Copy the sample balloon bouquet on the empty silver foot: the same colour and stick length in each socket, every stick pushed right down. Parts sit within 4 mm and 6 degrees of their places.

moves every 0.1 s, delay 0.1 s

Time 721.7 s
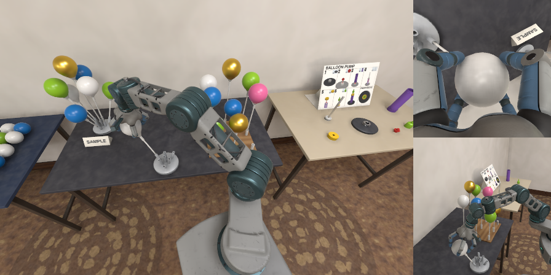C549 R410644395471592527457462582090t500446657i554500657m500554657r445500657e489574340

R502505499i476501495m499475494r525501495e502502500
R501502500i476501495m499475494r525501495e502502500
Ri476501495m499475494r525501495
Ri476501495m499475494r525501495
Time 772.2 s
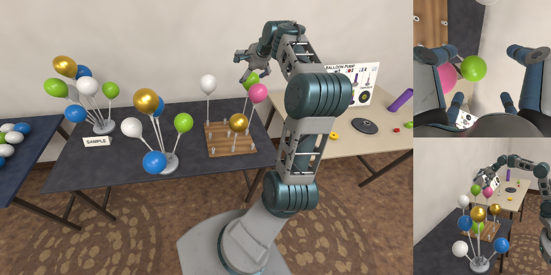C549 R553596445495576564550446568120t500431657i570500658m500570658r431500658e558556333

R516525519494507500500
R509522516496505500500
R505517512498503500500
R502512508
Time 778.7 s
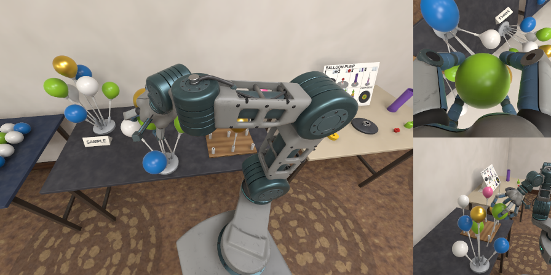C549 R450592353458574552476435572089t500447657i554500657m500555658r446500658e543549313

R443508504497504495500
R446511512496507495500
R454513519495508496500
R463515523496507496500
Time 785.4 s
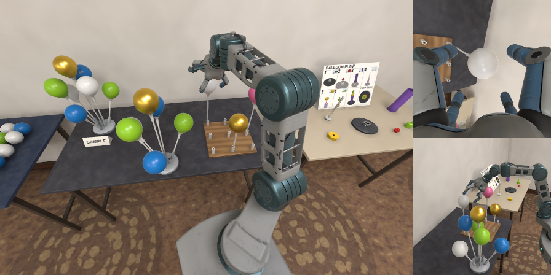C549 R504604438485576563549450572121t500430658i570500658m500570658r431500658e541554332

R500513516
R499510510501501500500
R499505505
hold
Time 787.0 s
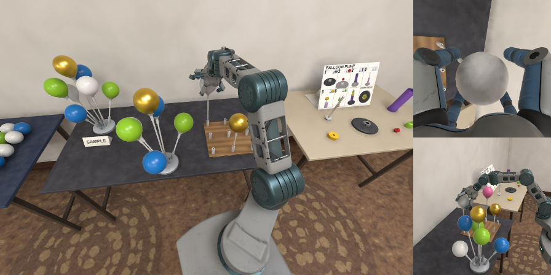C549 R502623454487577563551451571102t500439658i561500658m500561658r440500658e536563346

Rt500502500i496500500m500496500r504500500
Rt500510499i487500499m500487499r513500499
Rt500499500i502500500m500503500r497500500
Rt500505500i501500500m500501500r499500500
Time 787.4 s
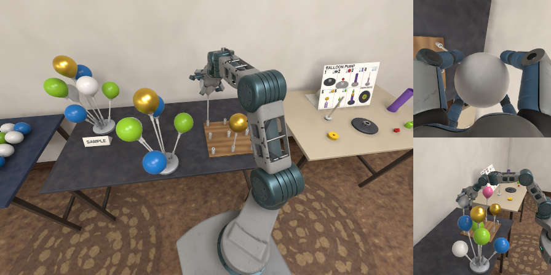C549 R502623455487576563551450571093t500444658i557500657m500557657r444500657e536563346

Rt500505499i491500499m500491499r509500499
Rt500512498i480500497m500480497r520500497
Rt500516497i473500495m500472495r527500495
R500499500
R500493500
R500485500
R500477499
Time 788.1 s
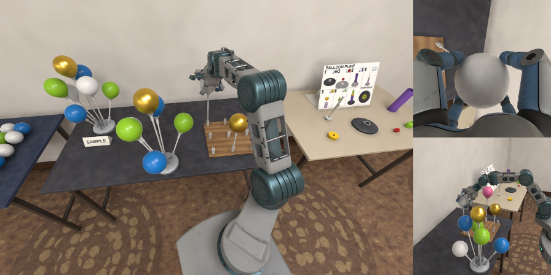C549 R502621455487576563551450570089t500446657i554500657m500554657r446500657e536562346

R500472500
R499473500
R500477500
R499486500
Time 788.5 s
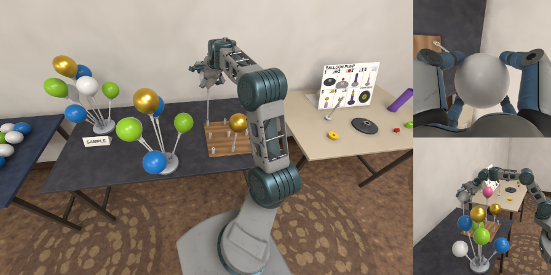C549 R502610454486576563551450571089t500446657i554500657m500554657r446500657e535561345

hold
hold
hold
R500490496
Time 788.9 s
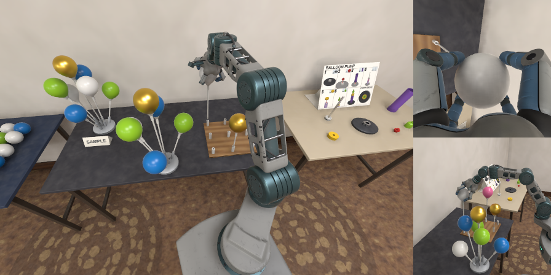C549 R502608455487576563551450571089t500446657i554500657m500554657r446500657e535561345

R500481490501499501500
R500478477504496501500
R500482464505494502500
R500485455505493502500
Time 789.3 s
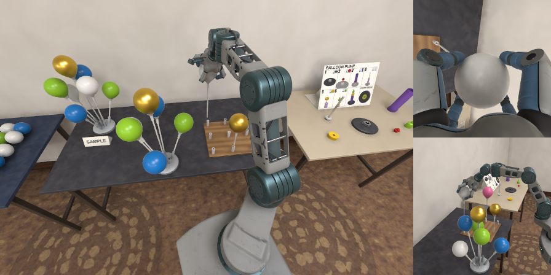C549 R502601448483574565549448571089t500446657i554500657m500554657r446500657e540556335

R499489450504492502500
R498492448502491501500
R497494448500490501500
R495495448498490500500
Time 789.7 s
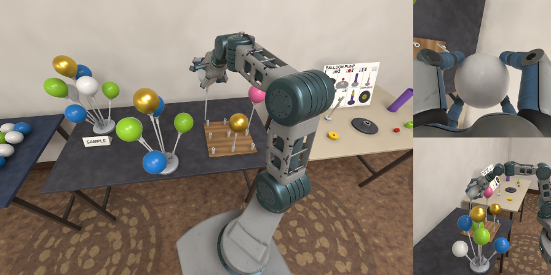C549 R501596427474569567542445573089t500446657i554500657m500554657r446500657e550550316

R494496449497490499500
R492496449497489499500
R490496449497488499500
R486497450497488499500
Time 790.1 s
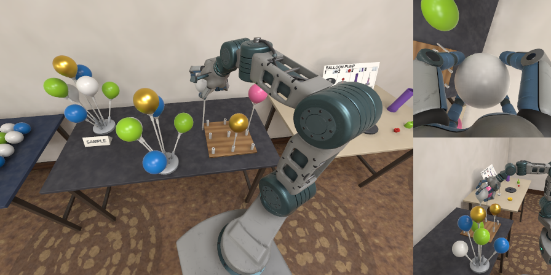C549 R498594405465571561530447579089t500446657i554500657m500554657r446500657e559549301

R481498452497488500500
R474499455498488501500
R469500458499487502500
R464503463501487504500e510500496
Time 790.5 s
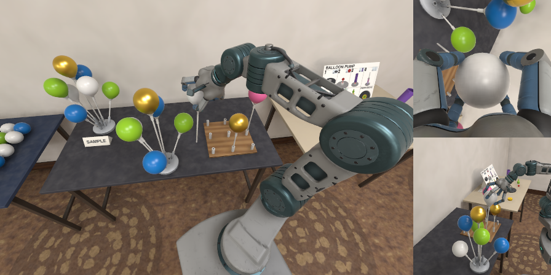C549 R489593385454572553516448584089t500446657i554500657m500554657r446500657e565550294

R461506468502488506500e507498500
R463512475503490506500e502498504
R467517483503492506500
R476522492502495505500
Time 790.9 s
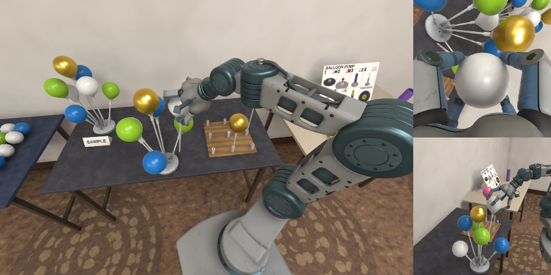C549 R474597372442566547507446584089t500446657i554500657m500554657r446500657e566549296

R485522497501497503500
R492519499
R495514500500499501500
R498508501
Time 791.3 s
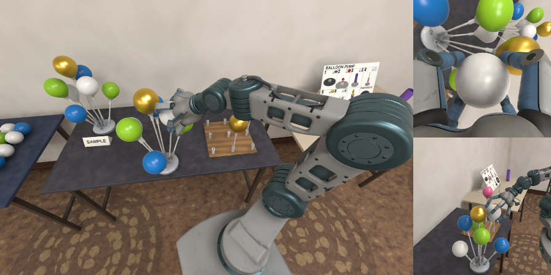C549 R468605371438563546505445583089t500446657i554500657m500554657r446500657e565549297

hold
hold
hold
R500504501
R500508502
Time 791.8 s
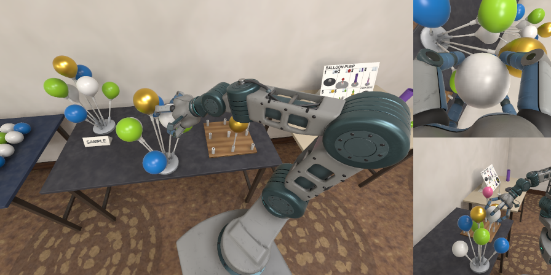C549 R467607371437563546506445583089t500446657i554500657m500554657r446500657e564549298

R499508502
R498506501
R498507500
R499509500
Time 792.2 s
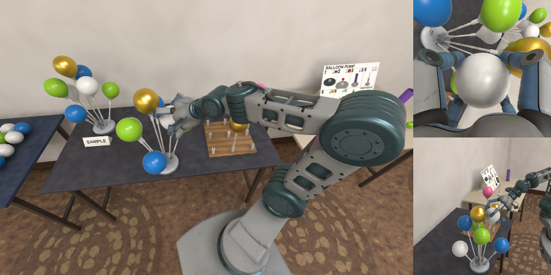C549 R467610372437563546505445583089t500446657i554500657m500554657r446500657e562549299

R498513501
R497516501
R496516502
R497515501
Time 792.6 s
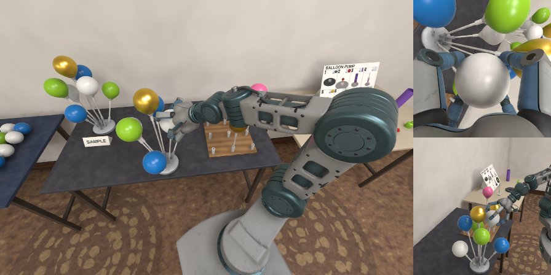C549 R466616372437563546505445583089t500446657i554500657m500554657r446500657e560549301

R498512501
R499509501
hold
R500502500
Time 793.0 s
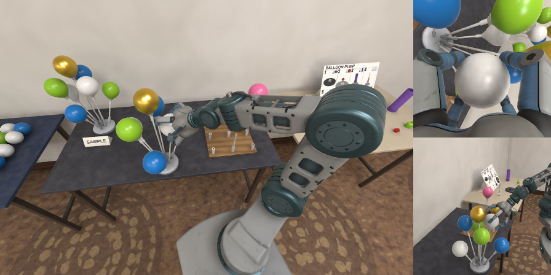C549 R465620372437563546506445583089t500446657i554500657m500554658r446500657e558549303

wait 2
Rt500507499i487500498m500487498r513500498
Rt500499500i499500500m500499500r499500500
Rt500498500i502500500m500502500r498500500
Rt500496500i504500500m500504500r496500500
Rt500493500i506500500m500506500r493500500
Ri506500500
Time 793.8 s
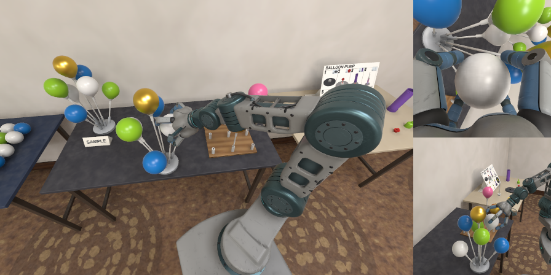C549 R465621372437563546505445583096t500443657i558500657m500558658r443500657e558549303

Rt500497500i503500500m500503500r496500500
hold
R504495497t500492500i508500500m500508500r492500500
R511488492
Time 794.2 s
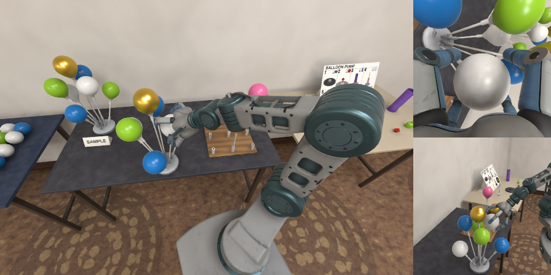C549 R465621372437563546505445583104t500438657i562500657m500561658r439500657e558549303

R521480485
R528473480
R530467478500501500500
R528460479500504500500
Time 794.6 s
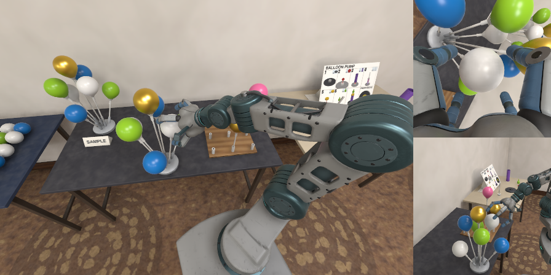C549 R475611366437562546506445583119t500431657i569500657m500569658r431500657e572550291

R525457482499505499500e531508477
R523458483499505499500e527507483
R520463485500505500500e522506489
R515471488500504500500
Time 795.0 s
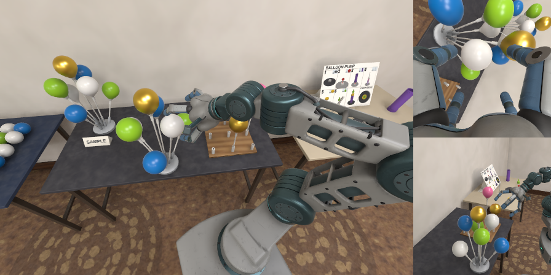C549 R485594358440563550511445583119t500431657i569500657m500569658r431500657e584554283

R509482492499503500500
R504492497
hold
hold
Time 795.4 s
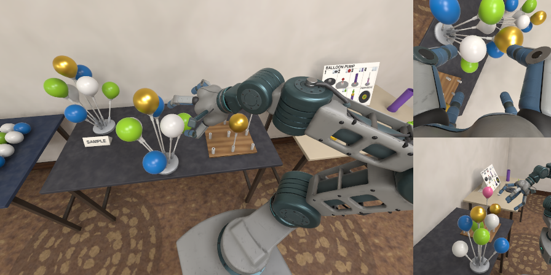C549 R489587355442563552515445582119t500431657i569500657m500569658r431500657e587554282

hold
hold
hold
hold
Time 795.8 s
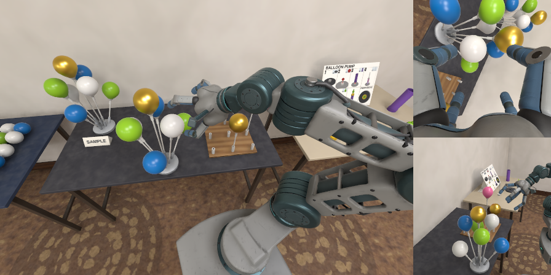C549 R489587355442563552514445582119t500431657i569500657m500569658r431500657e586554283

hold
hold
hold
hold
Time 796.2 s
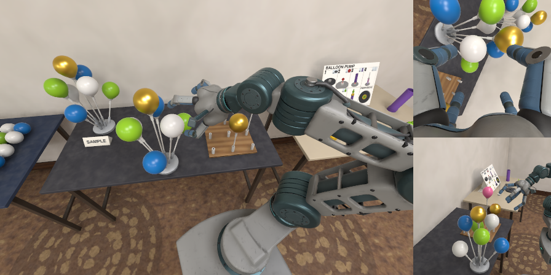C549 R489587355442563552514445582119t500431657i569500657m500569658r431500657e586554283

done
